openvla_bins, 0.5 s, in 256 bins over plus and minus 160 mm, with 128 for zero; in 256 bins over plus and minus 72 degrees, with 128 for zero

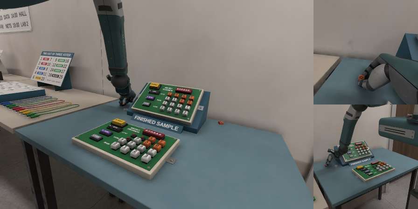R -188 -6 878, -48 63 61, 68 -18 71, 7, tips 15 30 125, 15 60 126, 6 44 73. Base. Camera 272, 5 -96 -29

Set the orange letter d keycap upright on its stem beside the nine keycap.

125 125 130 108 86 62 59 128 119 128 128 137 128 128 128 129 128 128 128
